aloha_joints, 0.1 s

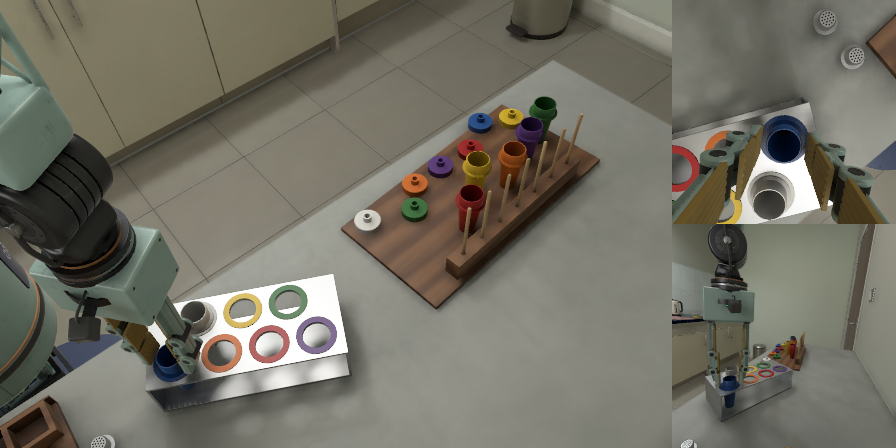R joints 66 33 144 0 3 -96, 221 -424 915, 0 0 -100, -50 87 0, 50. Torso joints 173. Base. Camera 174 -884 1633, 39 48 -79, 70 -71 -9
[1.148, 0.578, 2.507, -0.002, 0.054, -1.671, 0.28, 0.173, 0.000, 0.000, 0.000]

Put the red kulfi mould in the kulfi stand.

[1.148, 0.556, 2.506, -0.002, 0.077, -1.671, 0.28, 0.173, 0.000, 0.000, 0.000]
